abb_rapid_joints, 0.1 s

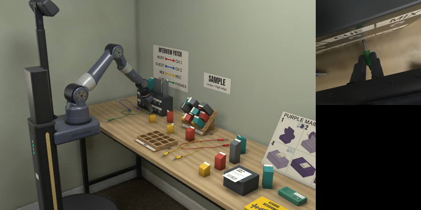R joints -7 59 74 -5 28 11, 653 61 42, 33 0 -94, -1 -100 0, 13. Torso joints 533. Base. Camera -781 -1901 884, 58 75 -31, 79 -61 -1
MoveAbsJ [-6.7,58.5,74.2,-4.6,28.1,11.1], vmax, fine, tool0;
g_MoveTo 12.6;
Set_torso [532.8];
Set_base [0.0,0.0,0.0];

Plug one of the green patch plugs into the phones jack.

MoveAbsJ [-6.6,59.1,72.9,-4.3,28.8,10.7], vmax, fine, tool0;
g_MoveTo 0.5;
